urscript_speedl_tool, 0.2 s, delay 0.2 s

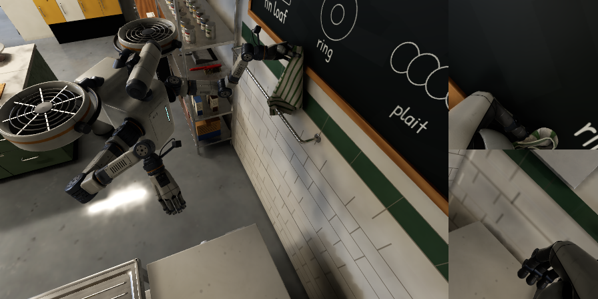R -168 759 341, 10 98 -15, 56 -18 -81, 47, tips 15 15 124, 21 78 125, 4 78 126, -13 78 122, -28 80 109. L 321 529 911, 77 -1 -64, -64 -1 -77, 0, tips 16 -37 125, 22 -51 126, 8 -49 125, -12 -47 122, -28 -49 110. Camera 2082, 0 80 60, 100 0 0

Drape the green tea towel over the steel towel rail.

speedl(in_tool([0.000, 0.000, 0.000, 0.00, 0.00, 0.00]), a=5) # right
rq_move(129) # right
set_thumb([0.000, 0.000, 0.000]) # right
set_index([0.000, 0.000, 0.000]) # right
set_middle([0.000, 0.000, 0.000]) # right
set_ring([0.000, 0.000, 0.000]) # right
set_little([0.000, 0.000, 0.000]) # right
speedl(in_tool([-0.203, 0.027, -0.018, 0.00, 0.00, 0.00]), a=5) # left
rq_move(255) # left
set_thumb([0.000, 0.000, 0.000]) # left
set_index([0.000, 0.000, 0.000]) # left
set_middle([0.000, 0.000, 0.000]) # left
set_ring([0.000, 0.000, 0.000]) # left
set_little([0.000, 0.000, 0.000]) # left
